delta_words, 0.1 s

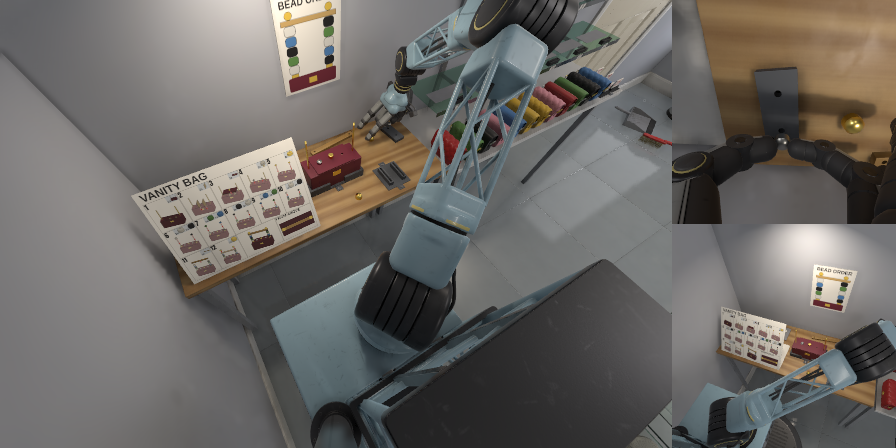R 215 760 927, -9 99 15, -87 0 -49, 10, tips 0 -19 158, 30 118 162, 0 14 160, -30 119 162. Camera 800, 0 86 51, 100 0 0

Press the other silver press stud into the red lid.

R left 4 up 14 near 4 cw 1 close 10t500506497i500496502m500490495r500495504
